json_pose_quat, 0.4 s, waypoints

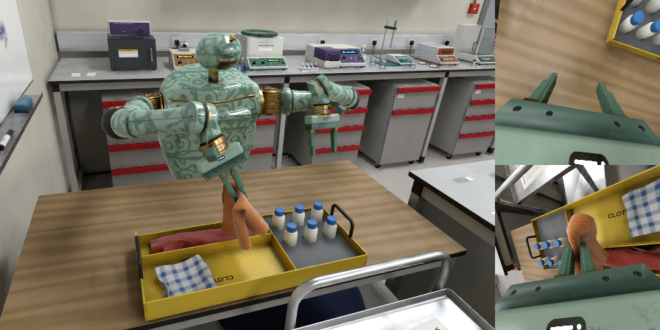R 713 -95 998, 36 38 -85, 0 -92 -40, 11. L 463 301 965, 34 0 -94, 2 -100 1, 75. Base. Camera 1430 -370 1462, -83 34 -44, 35 93 5
{"right": {"position": [0.713, -0.095, 0.998], "rotation": [0.203, -0.962, 0.036, -0.181], "gripper": 0.011}, "left": {"position": [0.463, 0.301, 0.965], "rotation": [0.003, 0.985, 0.011, 0.171], "gripper": 0.075}, "base": [0.000, 0.000, 0.000]}

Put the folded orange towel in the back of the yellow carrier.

{"right": {"rotation": [0.206, -0.961, 0.036, -0.182], "gripper": 0.009}, "base": [0.013, 0.012, 0.001]}
